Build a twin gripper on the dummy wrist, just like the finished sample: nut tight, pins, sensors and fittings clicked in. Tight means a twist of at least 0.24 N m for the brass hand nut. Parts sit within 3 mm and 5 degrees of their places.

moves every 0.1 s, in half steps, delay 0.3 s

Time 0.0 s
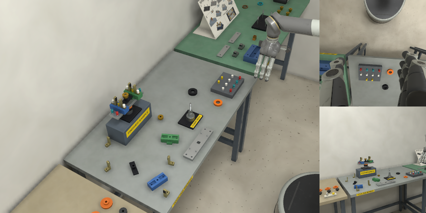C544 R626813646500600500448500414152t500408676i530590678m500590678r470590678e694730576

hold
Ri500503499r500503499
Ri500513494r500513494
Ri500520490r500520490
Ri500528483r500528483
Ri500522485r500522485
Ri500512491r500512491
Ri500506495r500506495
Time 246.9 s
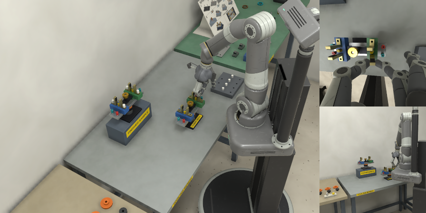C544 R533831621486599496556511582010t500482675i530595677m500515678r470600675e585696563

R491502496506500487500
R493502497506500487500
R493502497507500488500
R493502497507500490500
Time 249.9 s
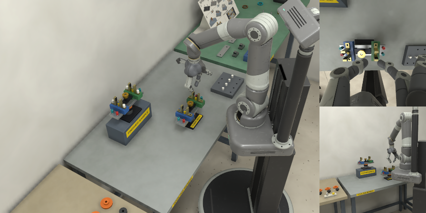C544 R522816619501600504557497582025t500475676i530621660m500523678r470622659e585696560

hold
hold
B500500498
B498500489
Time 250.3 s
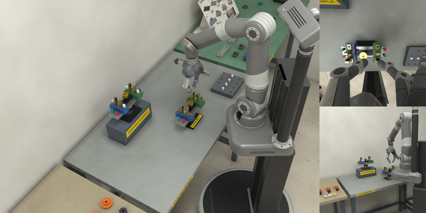C544 R521817618501600503557497582025t500475676i530625657m500523678r470622660e584696561

Rr500503497 B495500476
B492500463
R503500503 B491500452
Rr500503497 B489501442
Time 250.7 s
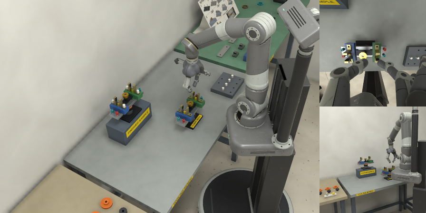C544 R523817620501600503559497581025t500475676i530625657m500523678r470621660e585696561

B487501435
B486501430
Rr500503497 B486501427
B485501425
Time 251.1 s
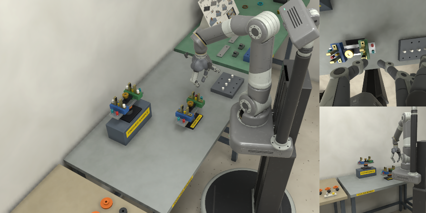C544 R538818631501600503571497570025t500475676i530625657m500523678r470620662e591696564

Rr500503497 B485501426
Rr500507494 B486501429
B487501435
Rr500508493 B489501442
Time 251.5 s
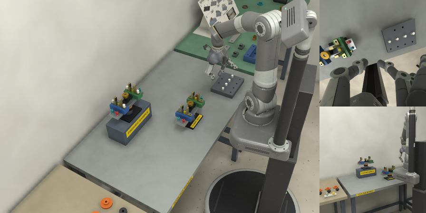C544 R563818643502600502585497553025t500475676i530625657m500523678r470618663e599696565

Rr500503497 B490501451
B492500462
R498500499 B495500474
B498500486
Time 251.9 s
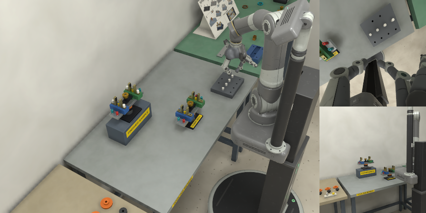C544 R586817648502600502594497535025t500475676i530625657m500523678r470625657e605696565

R496500500
hold
hold
hold
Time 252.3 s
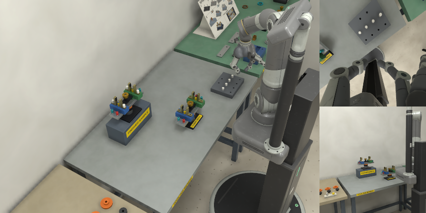C544 R594817649502600502596497529025t500475676i530625657m500523678r470625657e607696565

R494494504t500501500i500499501m500498500
R485490509t500506498i500495504m500491497r500496504
R470508518500502500500t500502499i500499501m500497499r500500501
R457536527499504502500t500508498i500495504m500490497r500495504
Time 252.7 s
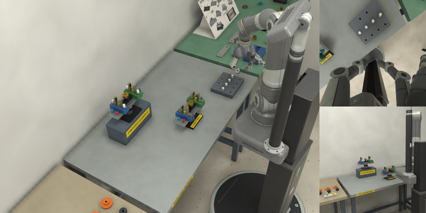C544 R593817649502600502596497529025t500475676i530625657m500523678r470625657e607696565

R447566536497504501500t500498501i500502498m500504502r500501499
R442588538499504502500i500502498r500503497
R445600535501506503500r500503497
R451598531501506503500r500505496
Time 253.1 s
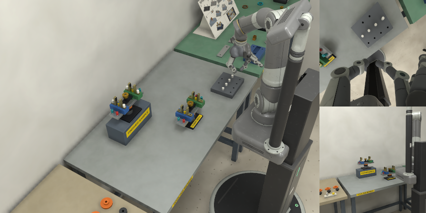C544 R586822654502600501596498527013t500480674i530621660m500516676r470620661e605698577

R463586523501504503500
R473570516501504503500r500503497
R485548509r500504496
R494528504r500504496
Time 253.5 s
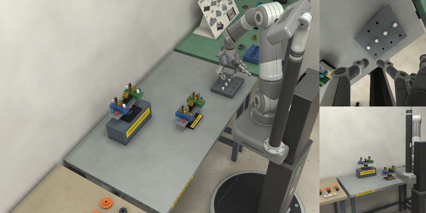C544 R574843661501600499597499524022t500476675i530624657m500521678r470620661e599704599

R499512502r500503497
Rr500503497
R500500500
Rr500503497
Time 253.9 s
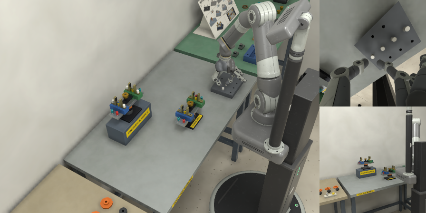C544 R571852663501600499598499522022t500476676i530624657m500521678r470621661e597707605

hold
Rr500503497
Rr500506494
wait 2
R500508500
R499518502
R499528502
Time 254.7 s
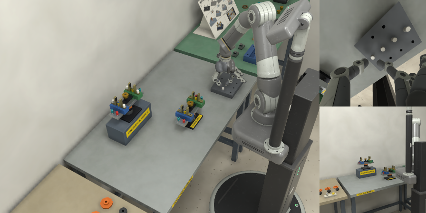C544 R571852663500600500598500522022t500476676i530624657m500521678r470618662e597707605

R499532502t500503500m500496500
R500526500t500504500
R500518500t500504500m500495500
R500508500t500504500m500495500
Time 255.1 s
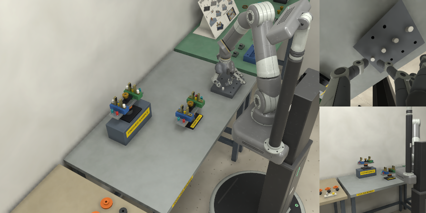C544 R571857664500600500598500522022t500476676i530624657m500521678r470619662e595710609

Rt500504500m500495500
R500500500t500504500m500495500
Rt500503499m500494498
R500500500499500502500t500511495i500496504m500481491r500502498
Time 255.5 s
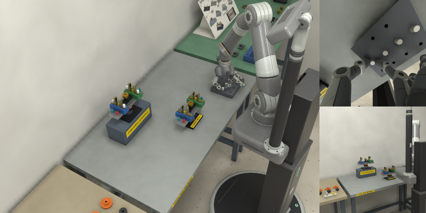C544 R571860664500600500598500522013t500480676i530624657m500516678r470619662e594711611

Rt500519491i500493506m500470484r500499501
Rt500521490i500493506m500468482r500495504
Rt500521490i500492506m500467482r500494504
R500498500i500492506r500494504
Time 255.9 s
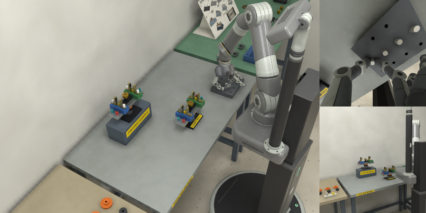C544 R571860664500600500598500522009t500482676i530624657m500514678r470618662e595711611

R500488500t500521490i500492506m500466482r500494504
R498474499i500492505r500492505
R498460495i500492505
R491452490500496500500i500492505r500494503
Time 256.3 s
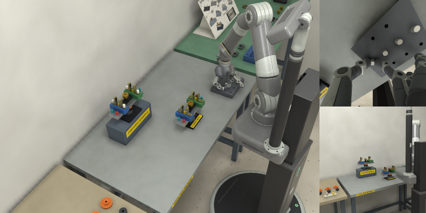C544 R571860664500600500598500522008t500483675i530613666m500514677r470611668e595710610

R480446471501488498500i500492505r500496502
R466442452501480498500r500496502
R456442437499470497500r500495502
R450444430499464497500
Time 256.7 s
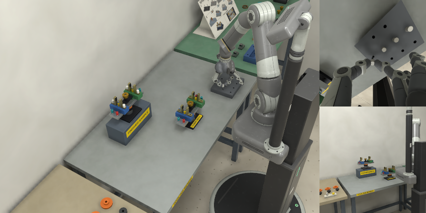C544 R570852663500600500597500523007t500483675i530605672m500514677r470603673e596707605

R445448427499460497500
R446454424499458497500r500497501
R444458423500456500500
R443464420500458500500
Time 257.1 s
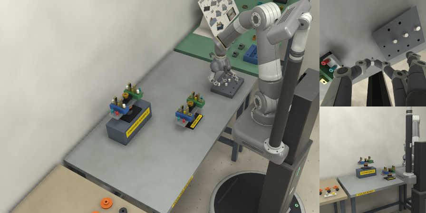C544 R561839650501600501590499543007t500483675i530599675m500513677r470598675e597701589

R442472419499462497500
R443480422499466497500
R451494432498474499500
R464508447497482501500
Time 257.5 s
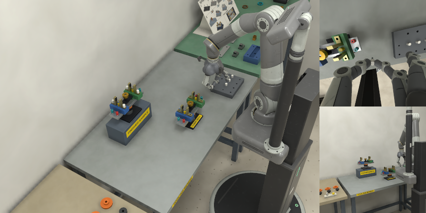C544 R547829630502600503569496572007t500483675i530599675m500513677r470595676e599697573

R477516468499488502500
R487518485
R495512496
hold
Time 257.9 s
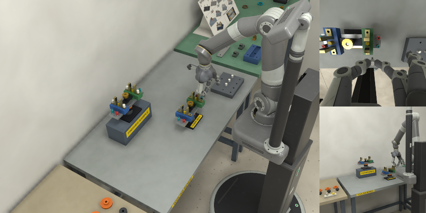C544 R537829617502600503554496584007t500483675i530599675m500513677r470595676e598697570

hold
R500498500500498500500
hold
R500500500
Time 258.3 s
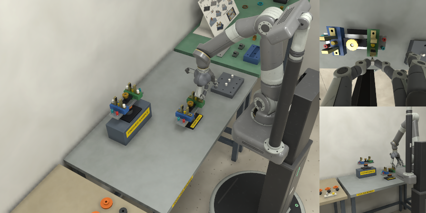C544 R536831616502600503554496584007t500483675i530599675m500513677r470595676e597697572

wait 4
R502500501
hold
hold
hold
R499500502
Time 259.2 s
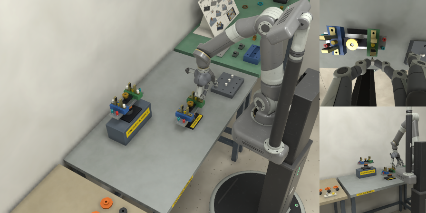C544 R536831616502600503553496585007t500483675i530599675m500513677r470595676e597697571

R494500504498502499500
R490502507497502501500
R490502509
R493500506
R497500503
R498504499
